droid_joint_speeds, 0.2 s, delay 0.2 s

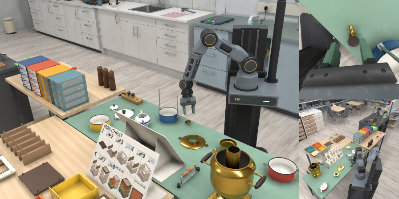R joints 74 48 113 45 30 -142, 230 -352 801, 33 16 -93, 43 -90 -1, 47. Torso joints 539. Base. Camera 2007 -72 1816, -85 -26 -45, -27 96 -6

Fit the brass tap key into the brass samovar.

[0.00, 0.01, -0.01, 0.00, 0.00, 0.00, 0.49, -0.001, 0.000, 0.000, 0.00]
